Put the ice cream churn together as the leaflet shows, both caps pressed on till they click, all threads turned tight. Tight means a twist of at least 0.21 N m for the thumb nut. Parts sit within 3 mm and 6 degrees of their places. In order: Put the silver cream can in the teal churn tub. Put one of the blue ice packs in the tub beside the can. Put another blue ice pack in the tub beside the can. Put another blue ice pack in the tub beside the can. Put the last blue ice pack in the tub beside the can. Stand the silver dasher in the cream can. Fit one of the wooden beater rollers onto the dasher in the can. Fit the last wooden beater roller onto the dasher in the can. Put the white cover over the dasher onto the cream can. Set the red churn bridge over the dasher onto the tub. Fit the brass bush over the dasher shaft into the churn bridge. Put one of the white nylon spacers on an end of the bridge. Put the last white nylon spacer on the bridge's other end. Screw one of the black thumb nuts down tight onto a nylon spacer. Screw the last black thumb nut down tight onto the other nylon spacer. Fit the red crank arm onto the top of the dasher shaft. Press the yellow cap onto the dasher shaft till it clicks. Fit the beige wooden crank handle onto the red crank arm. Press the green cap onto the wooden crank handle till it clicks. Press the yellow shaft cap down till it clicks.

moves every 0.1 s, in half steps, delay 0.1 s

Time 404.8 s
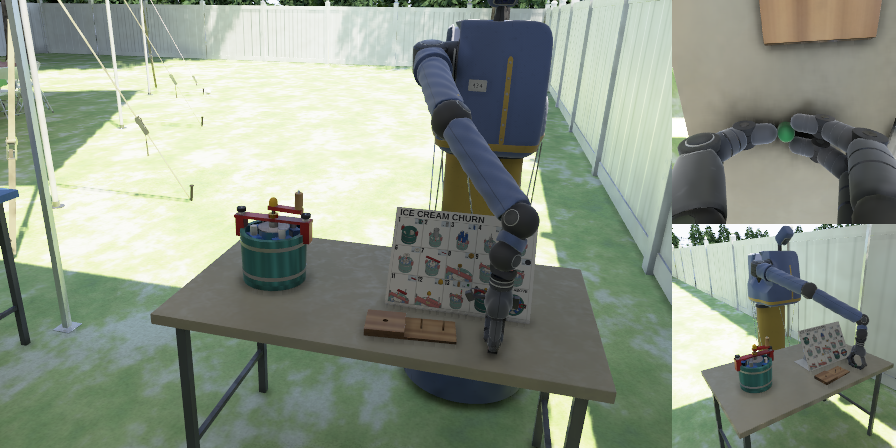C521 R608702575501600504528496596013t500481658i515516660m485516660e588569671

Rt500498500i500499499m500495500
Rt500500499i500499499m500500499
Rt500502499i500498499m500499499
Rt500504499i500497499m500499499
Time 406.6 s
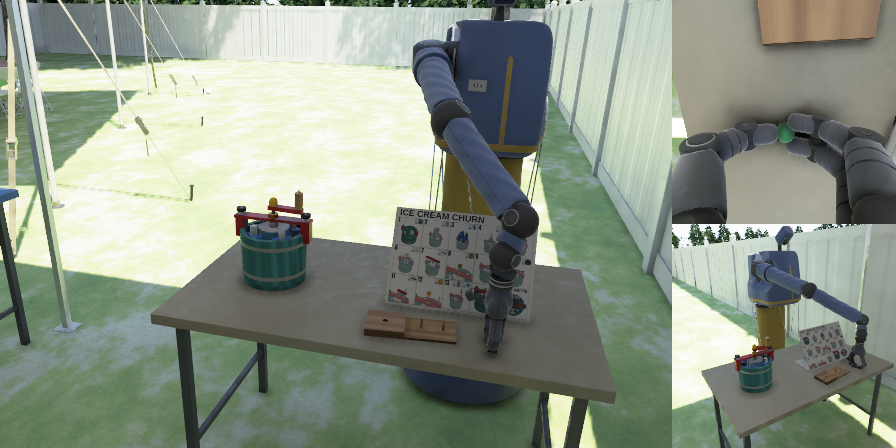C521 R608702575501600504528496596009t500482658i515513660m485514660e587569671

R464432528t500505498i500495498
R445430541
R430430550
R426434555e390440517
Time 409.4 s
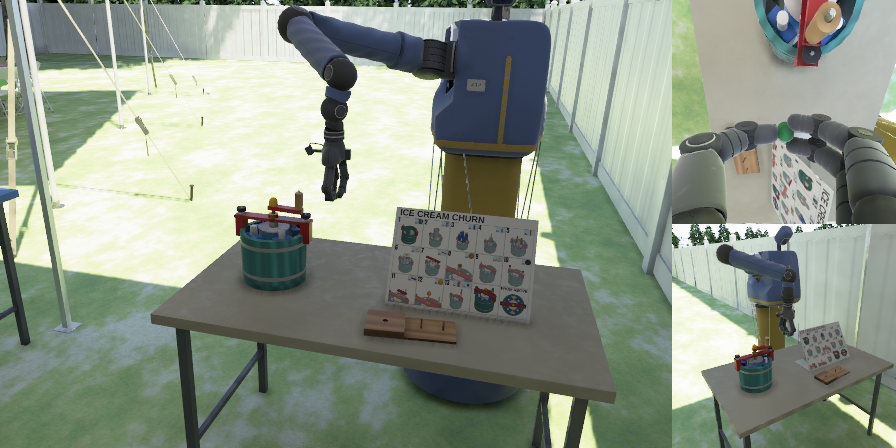C521 R499623651501600504528496596008t500482658i515513660m485513660e469504748

R419460560e472500569
R420470557e476500564
R442494542e483506543
R470518524
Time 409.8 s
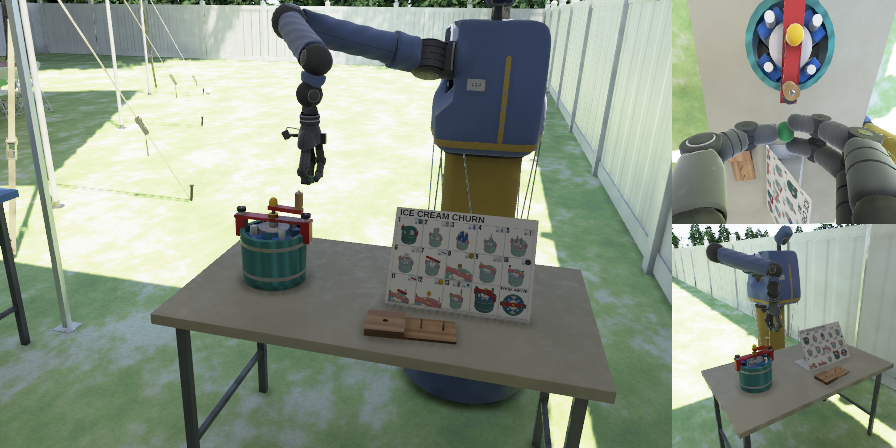C521 R481615663501600504528496596008t500482658i515513660m485513660e463502764

R492520508
R499508502
R502500501
hold
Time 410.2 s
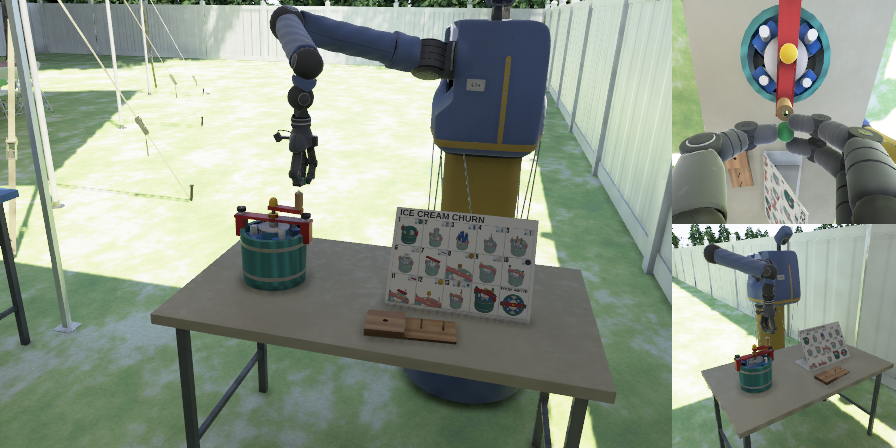C521 R477619666501600504528496596008t500482658i515513660m485513660e461504767

hold
hold
hold
hold
hold
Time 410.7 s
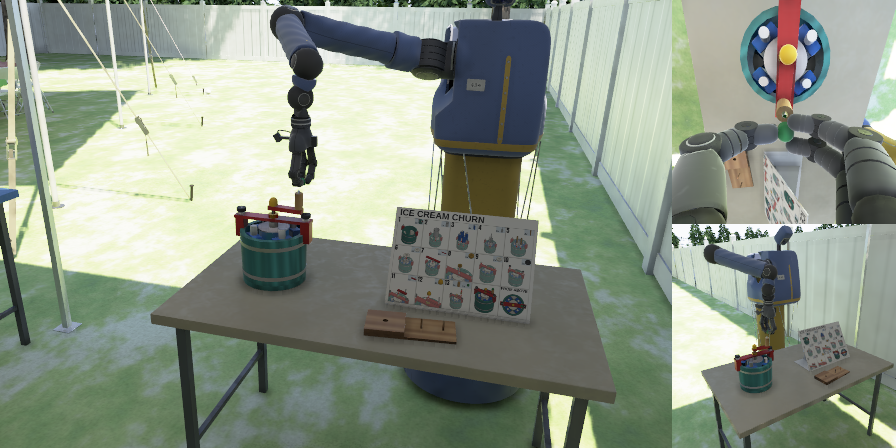C521 R477619666501600504529496596008t500482658i515513660m485513660e461504767

R504496502
R505496498
hold
R504496500
hold
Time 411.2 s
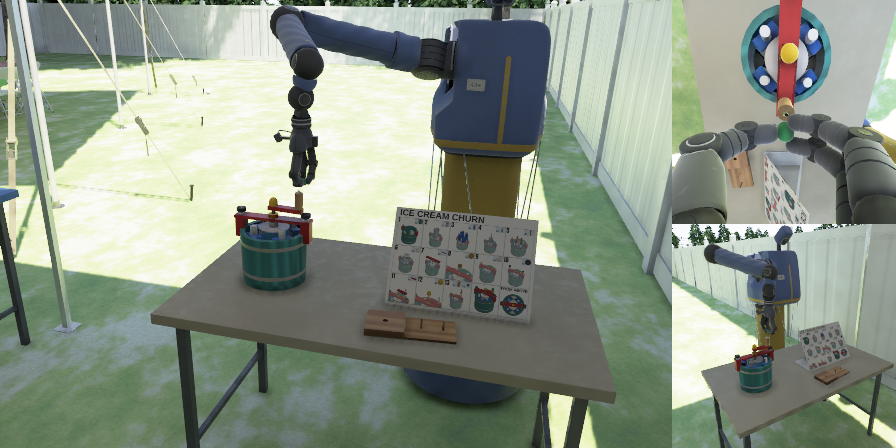C521 R477619666501600504528496596008t500482658i515513660m485513660e462504766

Ri500495497m500497499
hold
R501498503
R498502504501500503500
R496506505
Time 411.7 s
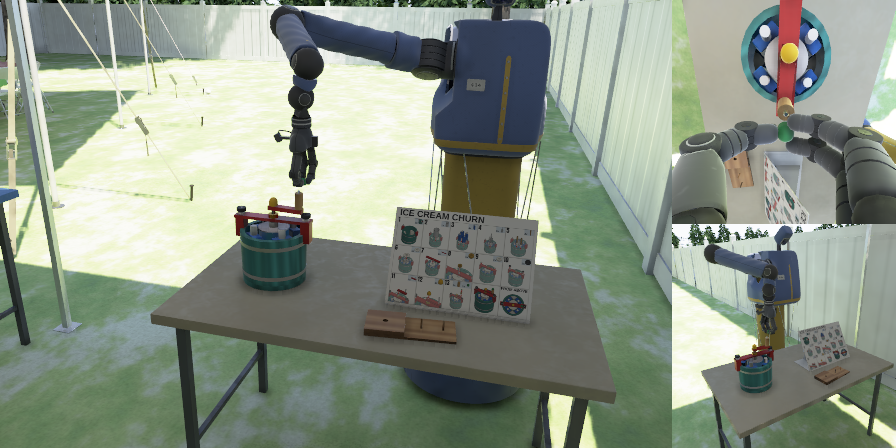C521 R477619666501600504528496596008t500482658i515513660m485513660e462504766

R496506505501500503500
R495504507501500503500
R496504505500500504500
R498504505500500504500
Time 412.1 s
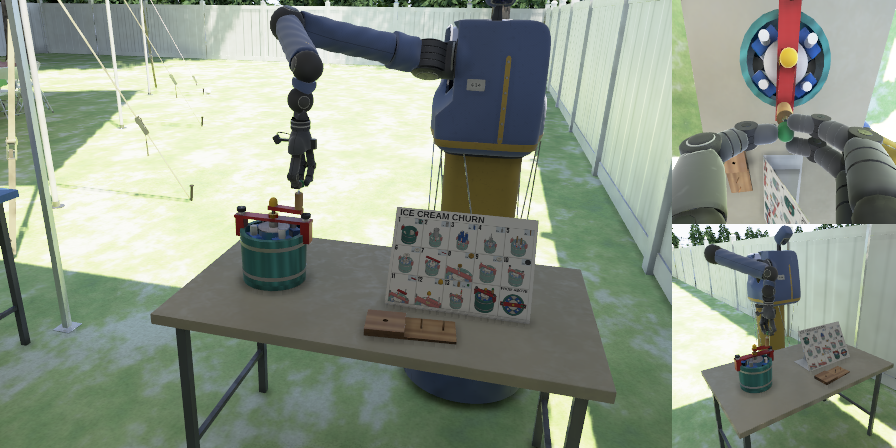C521 R475621667499600505529495596008t500482658i515513660m485513660e462504766

R500506504501500503500
R501508503
R502510501
R502508501
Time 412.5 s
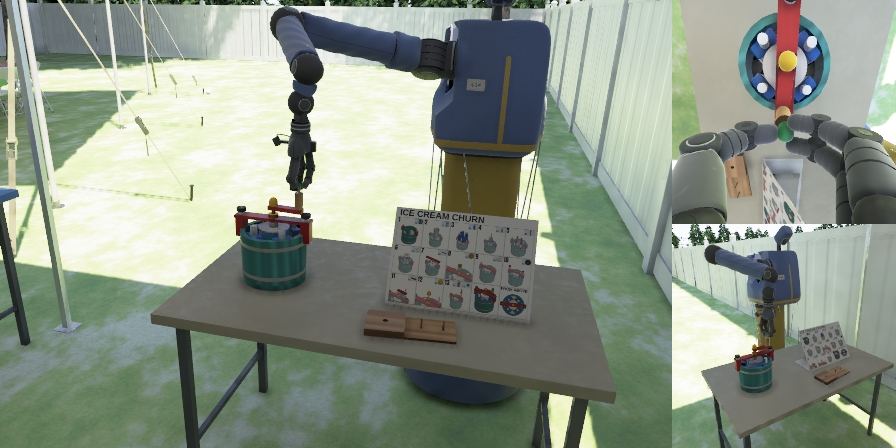C521 R475623667497600506529495596008t500482658i515513660m485513660e462505765

R503508503
R503508503
R503508503
R504508502t500504498i500496498m500497499
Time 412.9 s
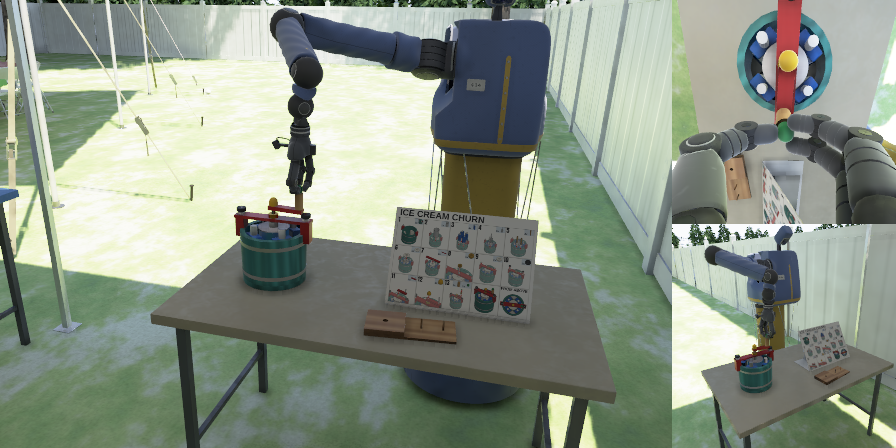C521 R474625667497600506529495596008t500482658i515513660m485513660e461506765

R504506502t500503499i500497499m500498500
R502496501t500504498i500496498m500497499
hold
hold
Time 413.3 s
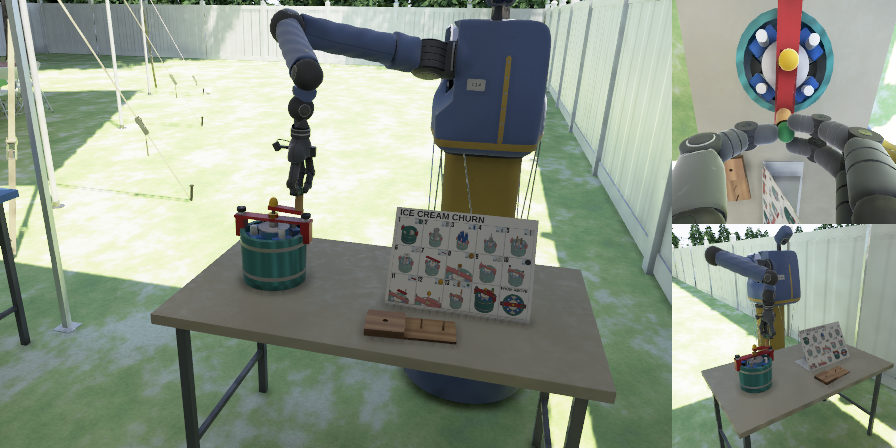C521 R474626667497600506529495596008t500483658i515513660m485513660e461507765

hold
hold
hold
R505496504
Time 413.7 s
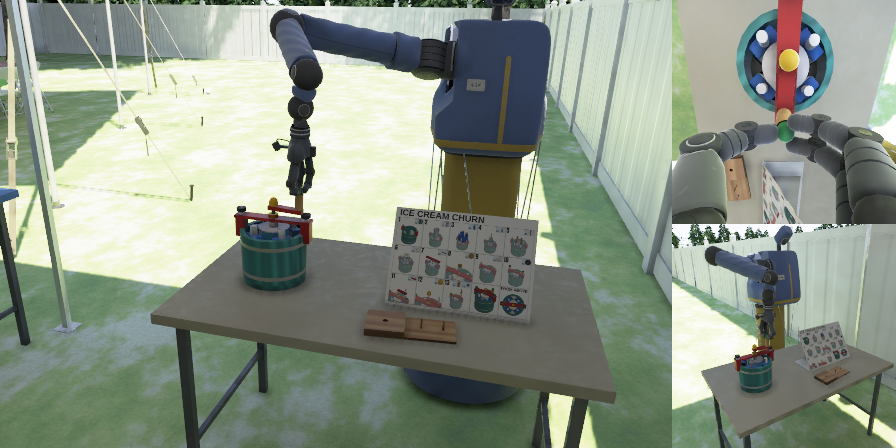C521 R474626667497600506529495596008t500483658i515513660m485513660e461507765

R506498507t500503499i500497499
R506496507t500501500i500499500m500499500
Rt500499500i500501500m500501500
Rt500498500i500502500m500502500
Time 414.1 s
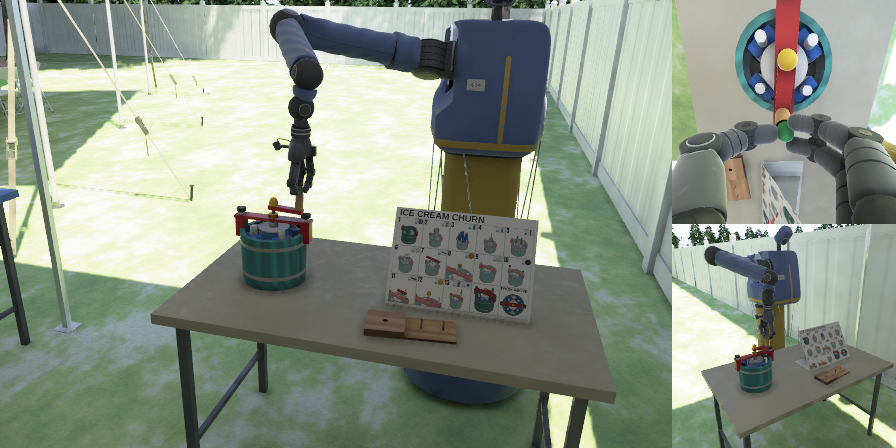C521 R475626668497600506529495596009t500482658i515513660m485514660e461507765

Rt500497500i500503500m500503500
Rm500503500
Ri500502500
hold
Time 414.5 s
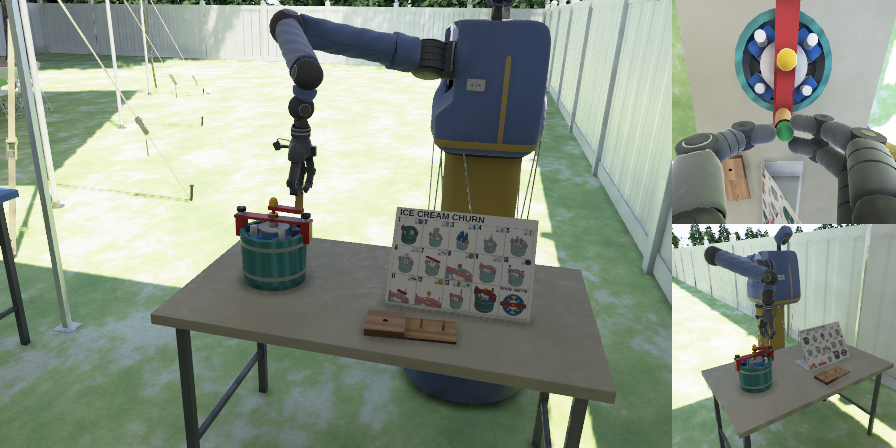C521 R475626668497600506529495596015t500479658i515516660m485517660e461507765

hold
R502490501495500498500i500502500m500501500
R502482501489500495500t500505501i500497500m500496500
R503476503491500496500t500503500i500498499m500498499
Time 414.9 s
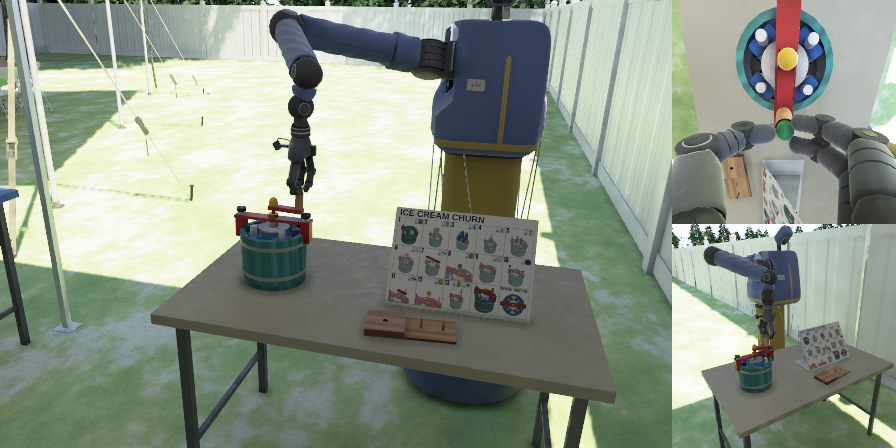C521 R475625668498600503529497596016t500479658i515518660m485517660e461507767

R504478502495500498500t500504498i500497498m500497498
Rt500500499i500499500m500499500
Rt500501500i500498500m500498500
Rt500503499i500497499m500497499
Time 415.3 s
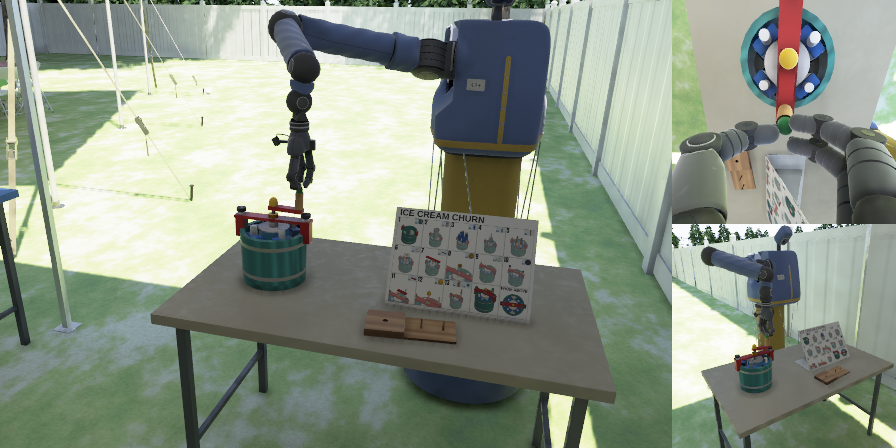C521 R475623668500600500529500596009t500483657i515515660m485514660e459507771

Rt500504498i500497498m500496498
Ri500497499
Rt500502500i500498500m500499500
Rt500500501i500500501m500501501
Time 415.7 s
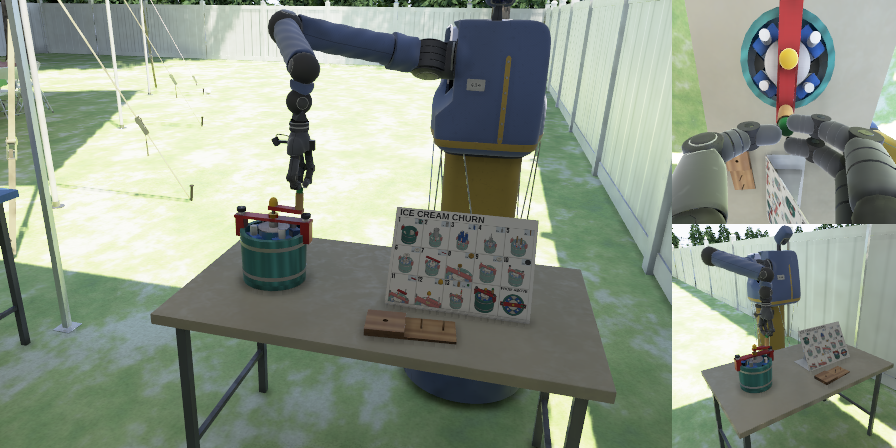C521 R475623668500600500529500596003t500486656i515512659m485511658e459507772

Ri500500501m500500501
R504498502
R504504502m500501500
R504510502
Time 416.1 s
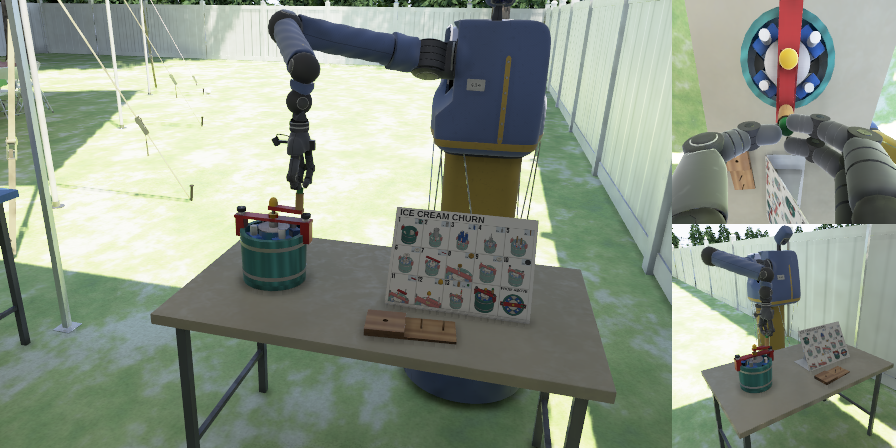C521 R475623668500600500529500596003t500486657i515512659m485511659e459507772

R502510501m500500501
R502512501
R504516502
R504518502t500501500
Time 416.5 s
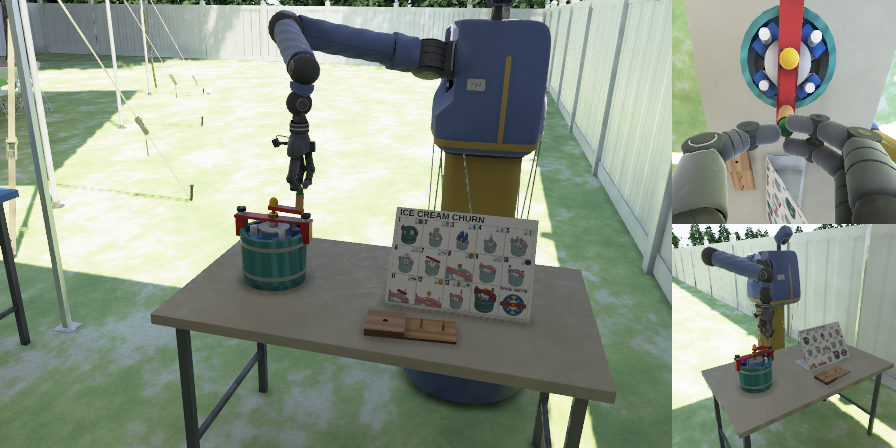C521 R475624668500600500529500596003t500485658i515511658m485510657e459508771

R504520502t500502500
R504522502t500503499i500500501m500500503
R504522502t500504499i500499502
Rt500505498i500498501m500499502
hold
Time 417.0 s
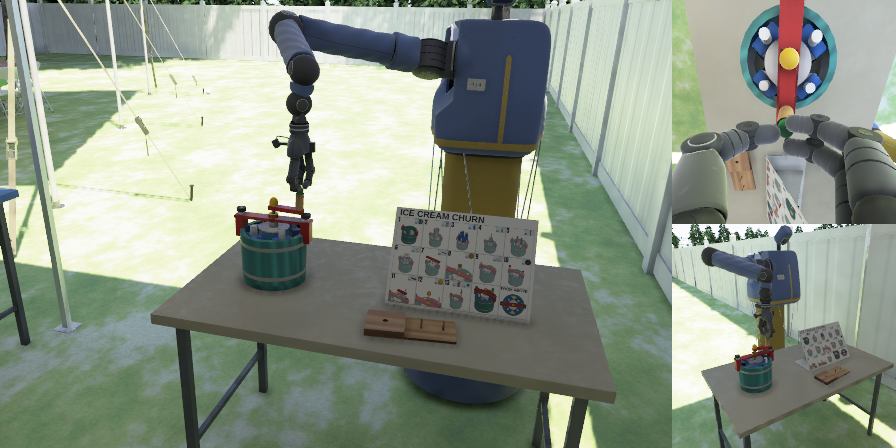C521 R475624668500600499529501596004t500484658i515511657m485510655e459508771

hold
R504514502m500498503
R504506502
R504500502
R505494502
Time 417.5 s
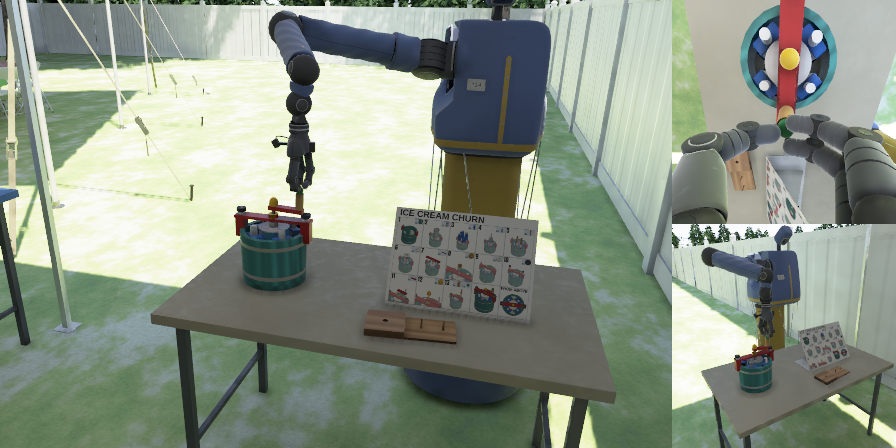C521 R475624668500600500529500596003t500484658i515511658m485510656e459508771

R505492502t500502498i500500501m500501502
R505492502t500497500i500505501m500506502
R505488502t500494501i500508501m500509502
R505484502i500508501m500509502
